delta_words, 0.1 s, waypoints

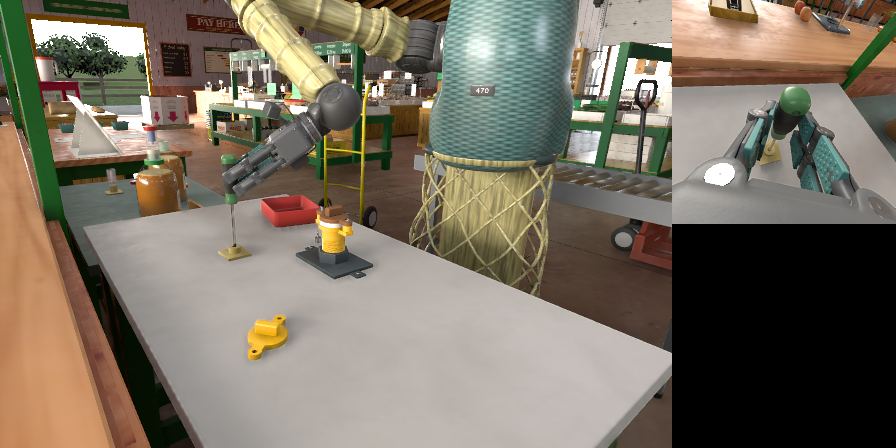R -181 176 784, -81 57 -16, -19 0 98, 30. Camera 331, 0 32 95, 100 -2 0

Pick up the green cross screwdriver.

R left 1 down 4 tipaway 0 close 10
